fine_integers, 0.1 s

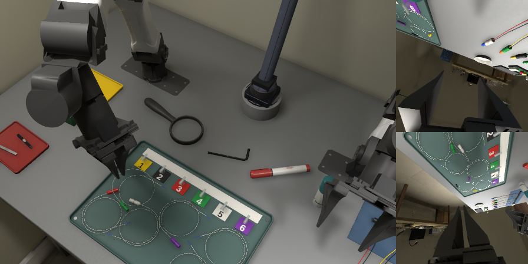R 422 -72 184, 18 56 -81, -96 29 -1, 8. L 279 297 128, 85 -2 -53, -7 99 -15, 75. Camera 630 250 764, -49 -35 -80, -57 82 -1
42177,-7166,18388,-15485,20677,4893,800,27934,29675,12767,-1622,21306,-1220,7500

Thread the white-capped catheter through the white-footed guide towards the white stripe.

43427,-6505,15483,-17165,19789,5282,800,27935,29671,12768,-1620,21306,-1222,7500
